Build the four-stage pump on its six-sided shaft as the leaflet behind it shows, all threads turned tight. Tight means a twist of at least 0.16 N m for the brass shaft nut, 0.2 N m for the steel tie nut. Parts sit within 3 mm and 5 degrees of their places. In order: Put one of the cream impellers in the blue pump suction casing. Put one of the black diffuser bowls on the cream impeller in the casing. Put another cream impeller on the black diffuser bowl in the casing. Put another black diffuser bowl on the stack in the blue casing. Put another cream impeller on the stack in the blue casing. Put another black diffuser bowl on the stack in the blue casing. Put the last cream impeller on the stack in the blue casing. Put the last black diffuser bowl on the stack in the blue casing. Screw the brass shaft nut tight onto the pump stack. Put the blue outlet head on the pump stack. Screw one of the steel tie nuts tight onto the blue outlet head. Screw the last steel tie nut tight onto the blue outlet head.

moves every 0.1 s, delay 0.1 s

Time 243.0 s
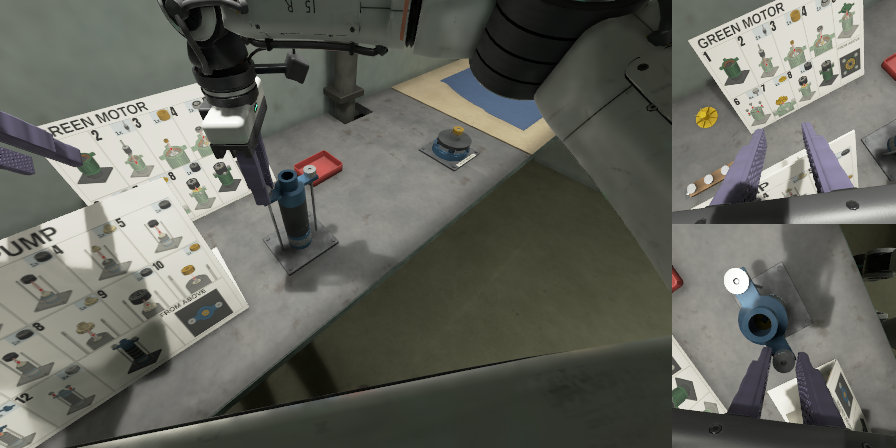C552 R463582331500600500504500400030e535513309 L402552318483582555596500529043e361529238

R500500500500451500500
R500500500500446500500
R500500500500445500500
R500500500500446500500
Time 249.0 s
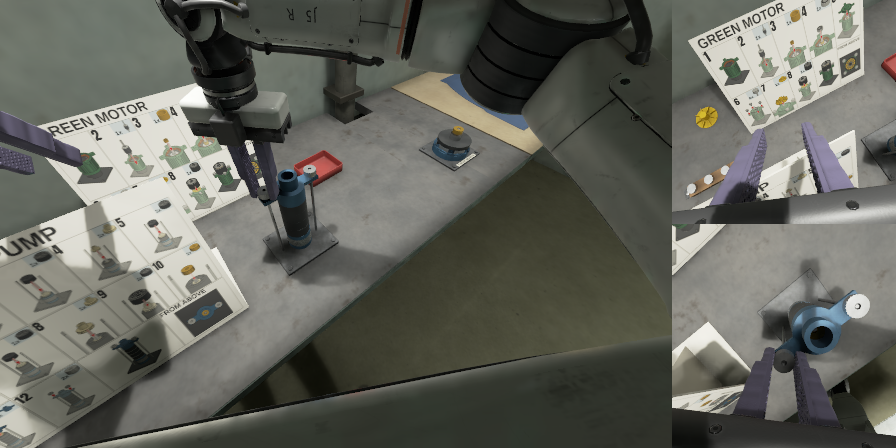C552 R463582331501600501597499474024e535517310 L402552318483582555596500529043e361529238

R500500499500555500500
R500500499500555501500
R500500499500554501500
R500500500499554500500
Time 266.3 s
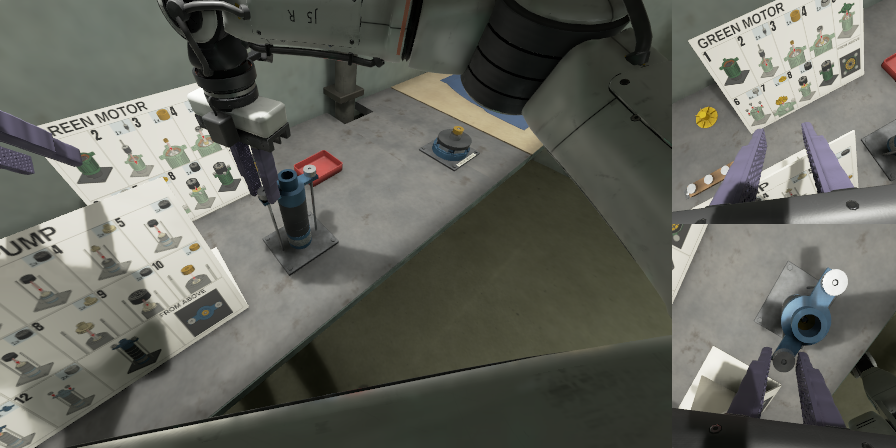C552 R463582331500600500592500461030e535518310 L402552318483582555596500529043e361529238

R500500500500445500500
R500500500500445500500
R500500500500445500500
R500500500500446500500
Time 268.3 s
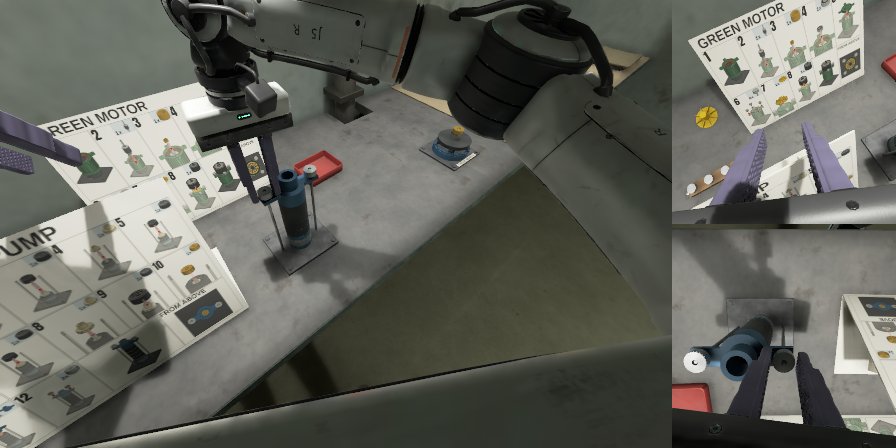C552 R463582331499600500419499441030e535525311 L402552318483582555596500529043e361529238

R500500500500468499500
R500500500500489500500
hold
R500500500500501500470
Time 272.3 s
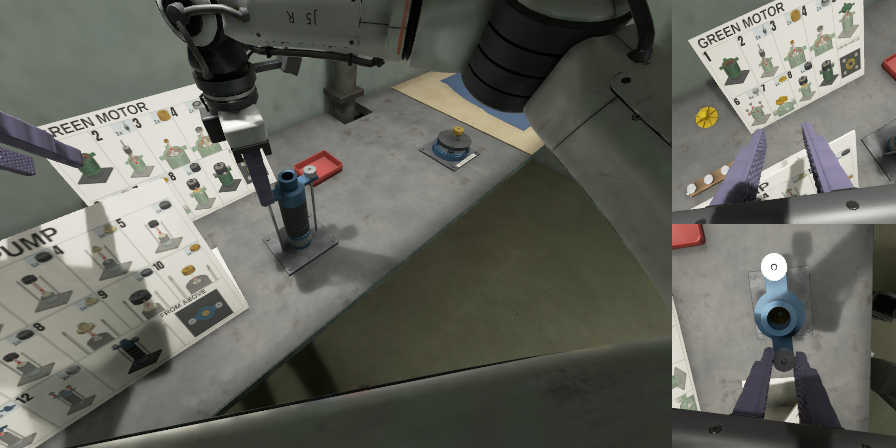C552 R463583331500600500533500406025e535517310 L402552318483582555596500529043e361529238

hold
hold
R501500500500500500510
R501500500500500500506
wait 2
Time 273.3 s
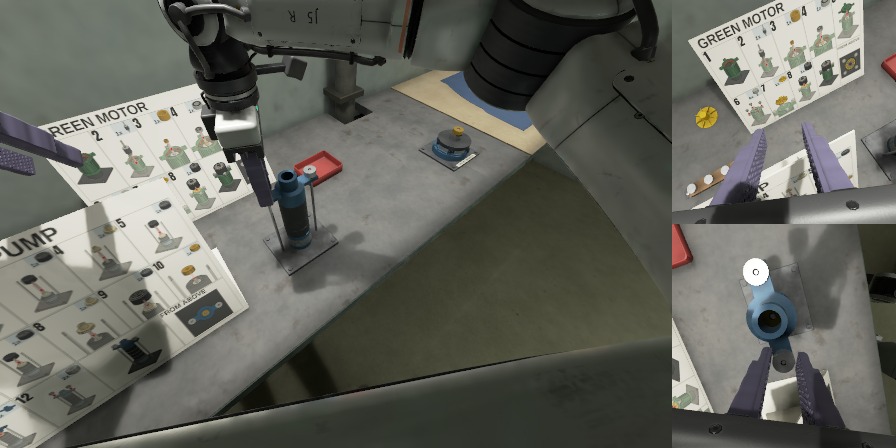C552 R463583331500600500526500404030e535516310 L402552318483582555596500529043e361529238

R500500500500452500500
R500500500500447500500
R500500500500447500500
R500500501500447500500
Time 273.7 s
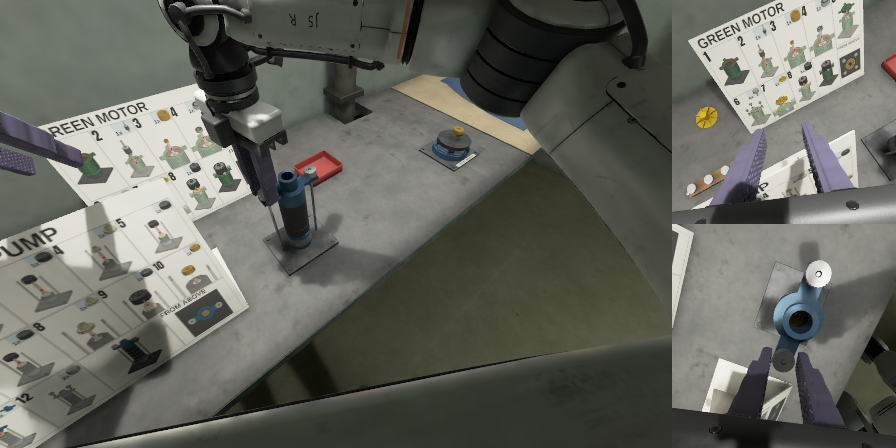C552 R463583331500600500583500444030e535518310 L402552318483582555596500529043e361529238

R500500501500447500500
R500500500500446500500
R500500500501446500500
R500500500500447500500
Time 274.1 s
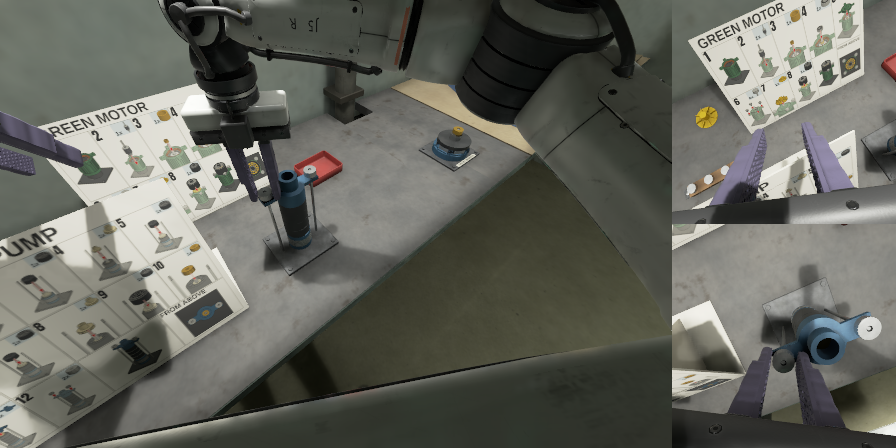C552 R463583331500600500599500512030e535520311 L402552318483582555596500529043e361529238

R500500500500459500500
R499500500500480500500
hold
hold
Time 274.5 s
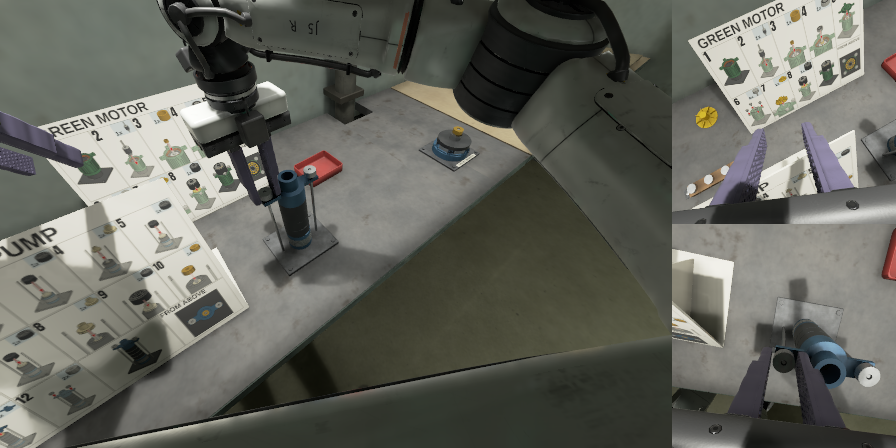C552 R463583331501600500576499564030e535521311 L402552318483582555596500529043e361529238

R500500500500501500470
hold
hold
hold
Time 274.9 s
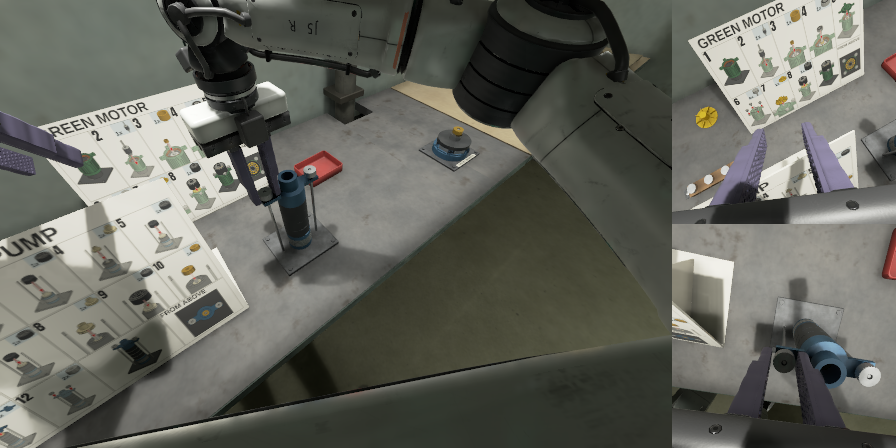C552 R463583331501600500577499564030e535521311 L402552318483582555596500529043e361529238

hold
hold
R500500500500510501500
R500500500500529501500
R500500500500543500500
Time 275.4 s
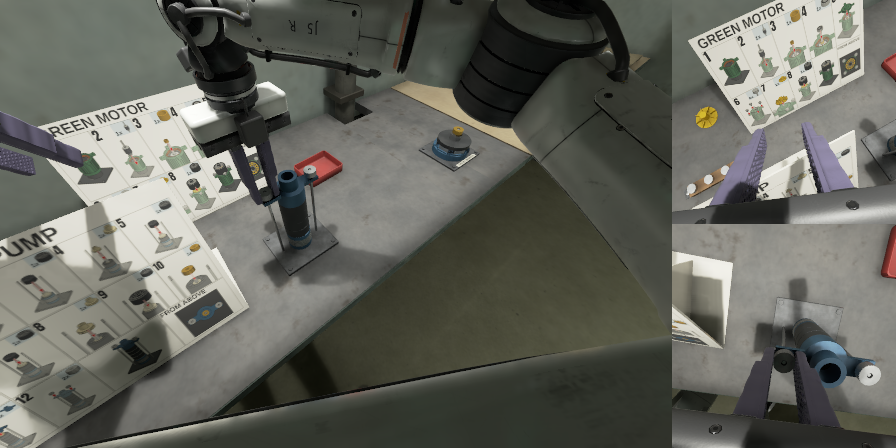C552 R463583331500600501580499560024e535521311 L402552318483582555596500529043e361529238

R500500500500546500500
R500500499500536500500
R500500499500517500500
hold
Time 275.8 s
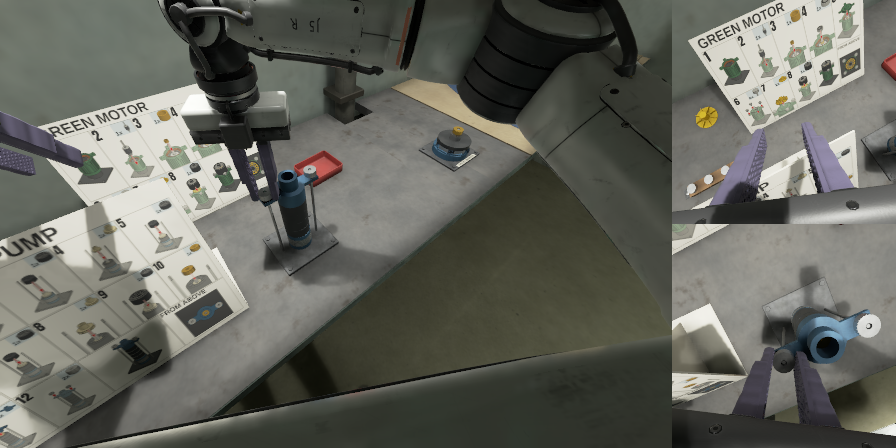C552 R463583331500600501600500504025e535520311 L402552318483582555596500529043e361529238

R500500500500501500500
hold
hold
R500500500500500500510
R500500500500500500506
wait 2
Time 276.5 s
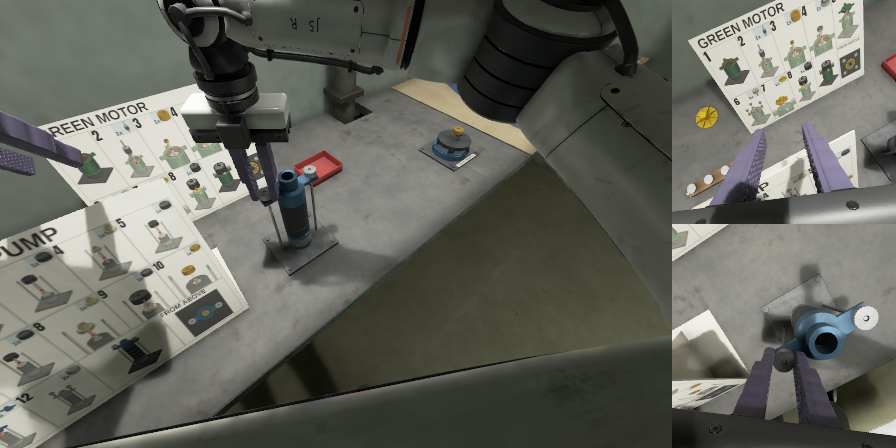C552 R463583331500600501600500500024e535520311 L402552318483582555596500529043e361529238

hold
hold
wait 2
R500500500500500500470
hold
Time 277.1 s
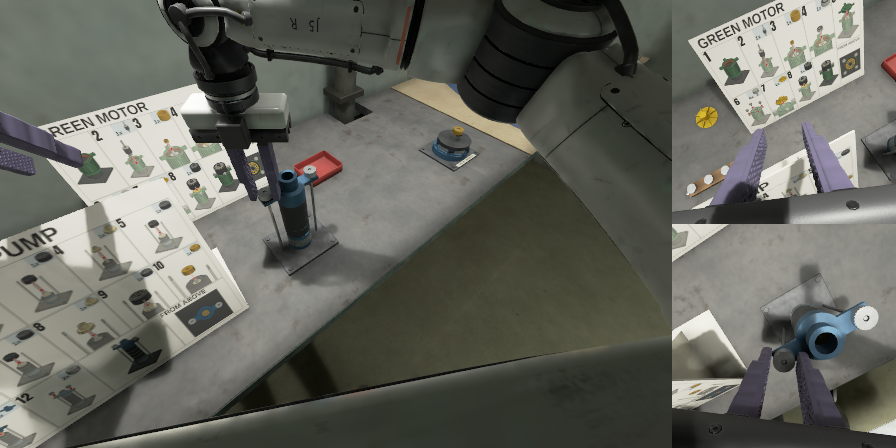C552 R463583331500600501600500500030e535520311 L402552318483582555596500529043e361529238

hold
hold
R500500500499510500500
R500500500499527500500
R500500500500539500500
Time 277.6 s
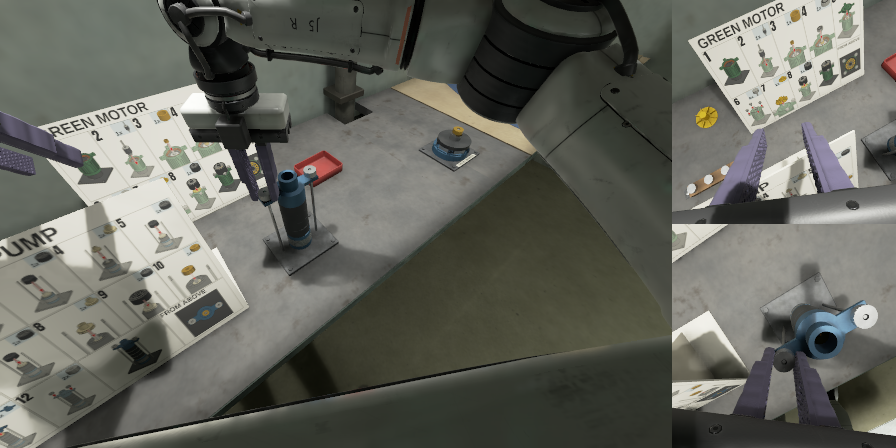C552 R463583331500600500600500495024e535520311 L402552318483582555596500529043e361529238

R500500501500543500500
R500500500500533500500
R500500500500516500500
R500500500500505500500
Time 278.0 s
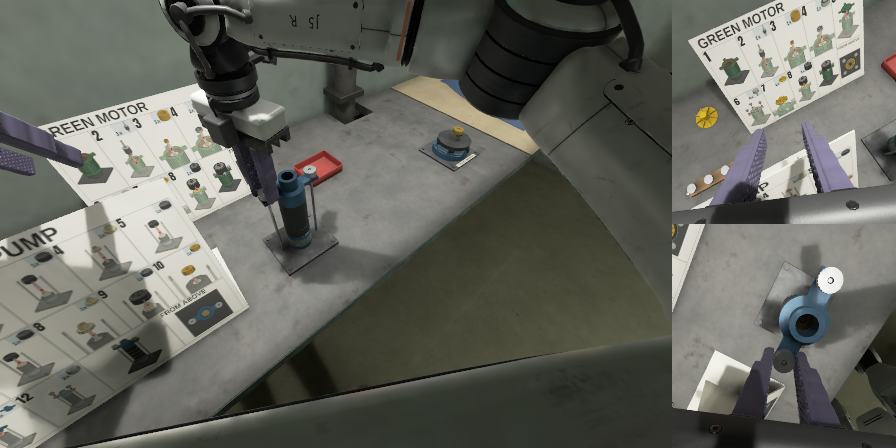C552 R463583331500600500582500443025e535519310 L402552318483582555596500529043e361529238

hold
hold
R500500500500500500510
R500500500500500500506
hold
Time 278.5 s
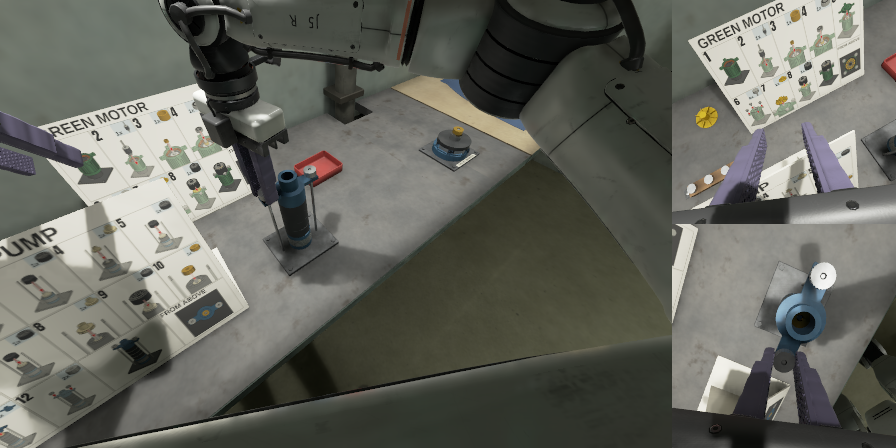C552 R463583331500600500580500440024e535519310 L402552318483582555596500529043e361529238

hold
hold
hold
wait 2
R500492500
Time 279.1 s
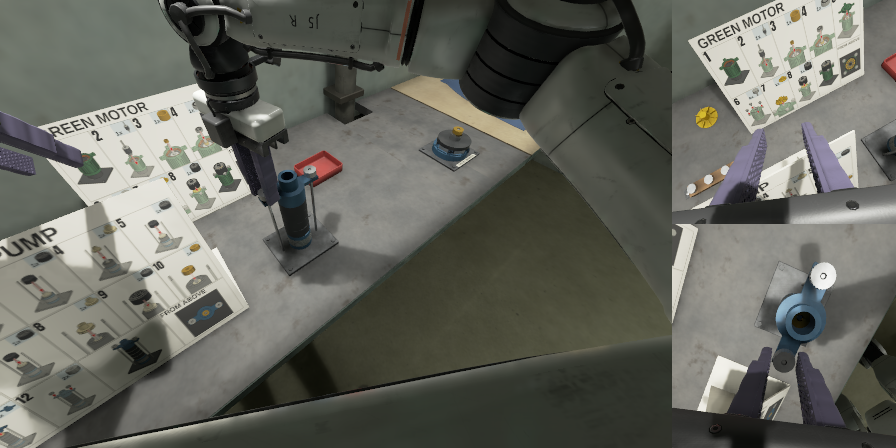C552 R463583331500600500580500439030e535519310 L402552318483582555596500529043e361529238

R501482500
R504472502
R507468505500498500500
R509477506500492500500
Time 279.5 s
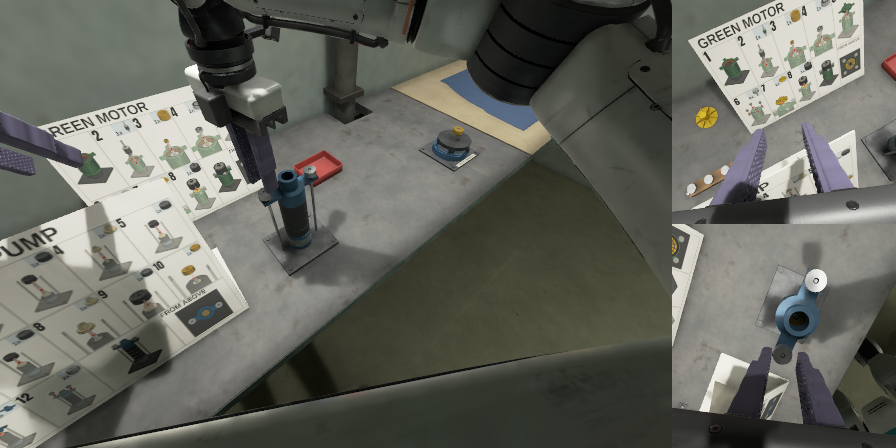C552 R464574332500600500580500440030e536515310 L402552318483582555596500529043e361529238

R511489507500486499500
R513497508500483499500
R514500510500483500500
R516503510500483500500
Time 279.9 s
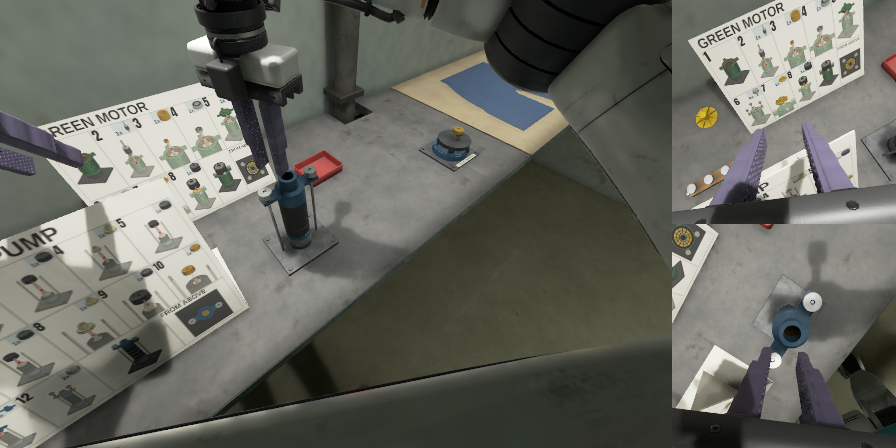C552 R470569335501600500591500458030e538513309 L402552318483582555596500529043e361529238

R517504510500483500500
R517504511500483500500
R516503511500483500500
R515503510500484500500
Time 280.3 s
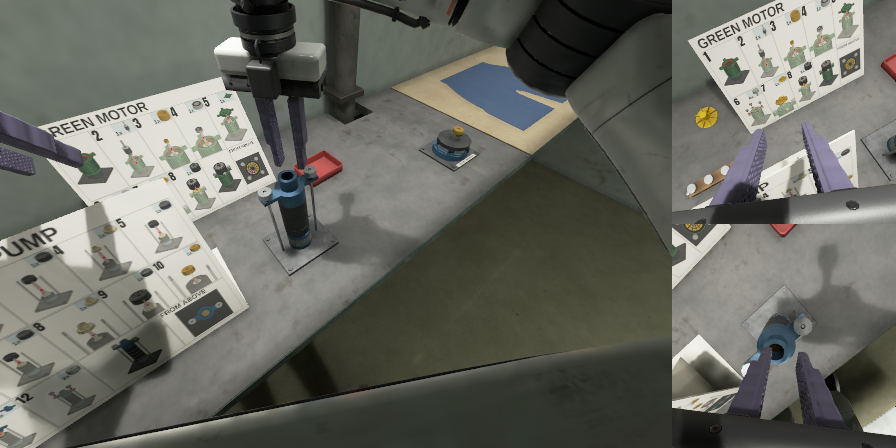C552 R477571340500600500599500483030e545514311 L402552318483582555596500529043e361529238

R514503509500486500500
R511503507500489500500
R508502505500492500500
hold
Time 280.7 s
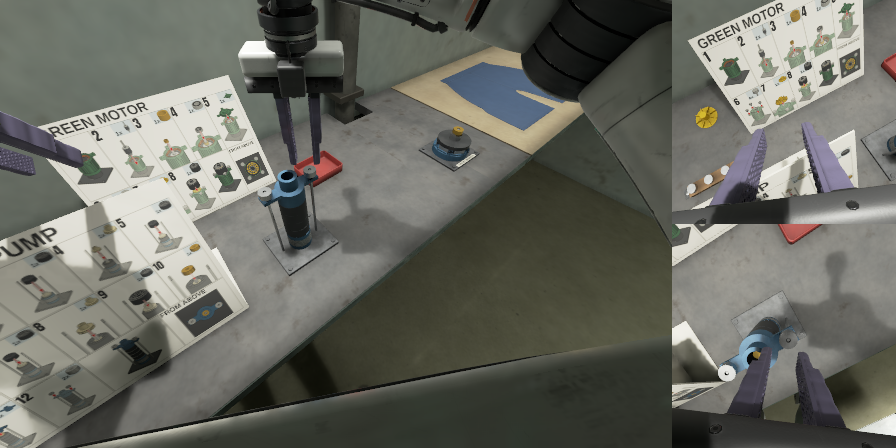C552 R482572343500600500600500501030e549516312 L402552318483582555596500529043e361529238

hold
hold
R500507505
R500515509
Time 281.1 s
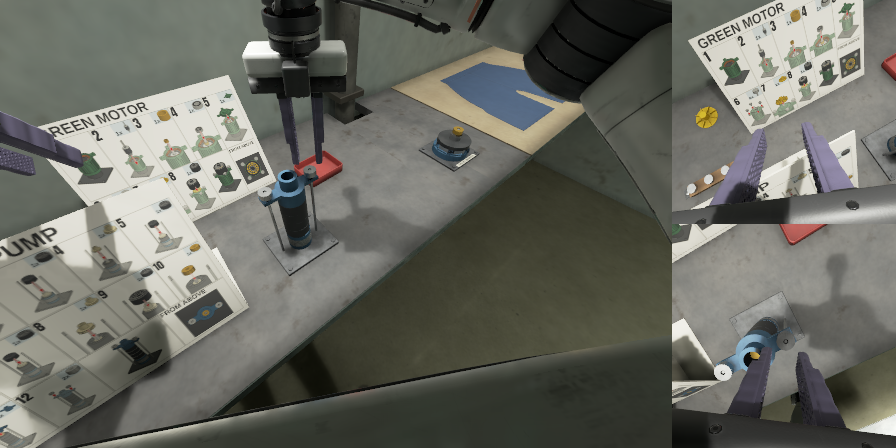C552 R483572344500600500600500504030e550516312 L402552318483582555596500529043e361529238

R500518508
R500517505
R500516502
R500514501
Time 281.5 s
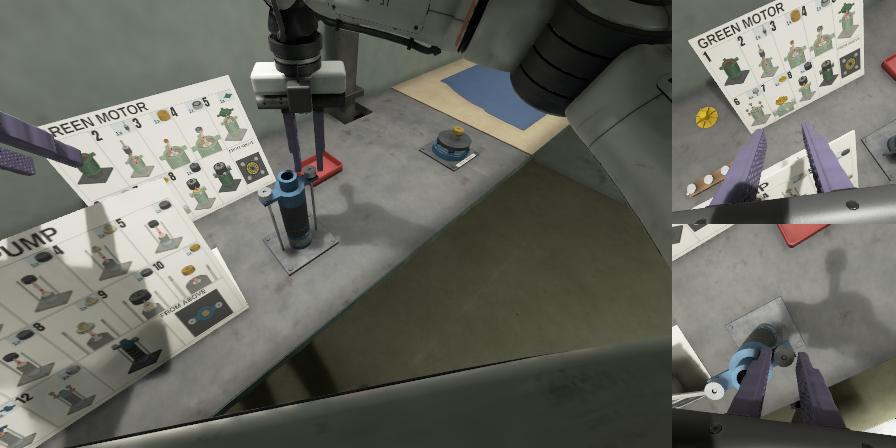C552 R483579347500600500600500504030e549520313 L402552318483582555596500529043e361529238

R500508501
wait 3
R500500500500500500470
hold
hold
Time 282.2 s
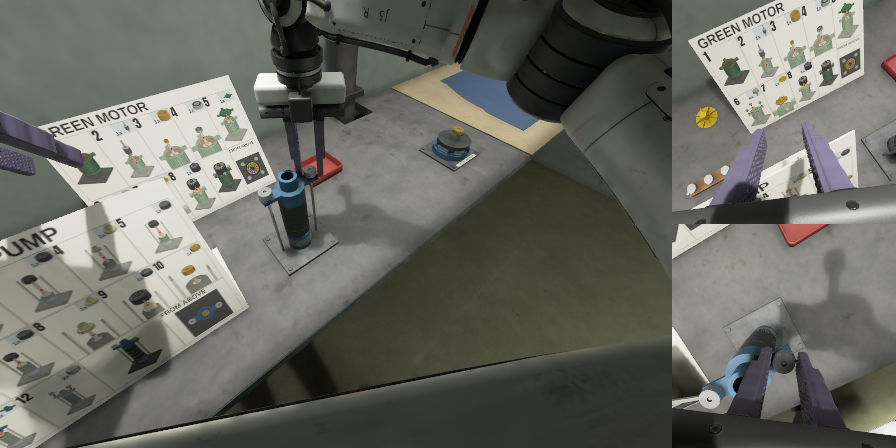C552 R483583347500600500600500504030e550521313 L402552318483582555596500529043e361529238

hold
hold
hold
R500500500500508500500
R500500500500524500500
